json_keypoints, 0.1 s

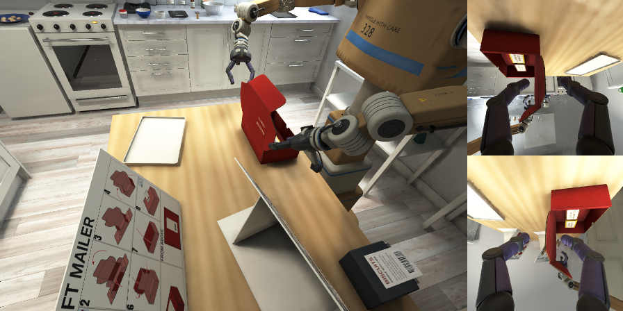R 524 -201 1026, 17 72 -67, -98 21 -3, 53, tips 0 -35 146, 0 35 146. L 517 209 1026, 19 -72 -66, 97 23 3, 52, tips 0 35 146, 0 -34 147. Base. Camera 828 656 1465, -24 -67 -70, -96 27 6
{"right": {"points": [503.6, -287.7, 1106.5, 560.0, -208.9, 1026.8, 488.5, -193.7, 1024.8], "thumb": [0.0, -34.8, 146.2], "index": [0.0, 34.8, 146.3]}, "left": {"points": [494.9, 296.1, 1106.1, 552.7, 217.6, 1027.3, 482.2, 201.1, 1025.3], "thumb": [0.0, 34.6, 146.1], "index": [0.0, -34.5, 146.7]}, "base": [0.0, 0.0, 0.000]}

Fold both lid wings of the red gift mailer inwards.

{"right": {"points": [504.8, -265.4, 1101.8, 557.1, -185.8, 1022.0, 493.9, -172.4, 1020.2], "thumb": [0.0, -29.8, 146.2], "index": [0.0, 29.8, 146.3]}, "left": {"points": [496.0, 272.4, 1101.5, 549.7, 193.1, 1022.5, 487.5, 178.4, 1020.8], "thumb": [0.0, 29.6, 146.1], "index": [0.0, -29.5, 146.7]}}
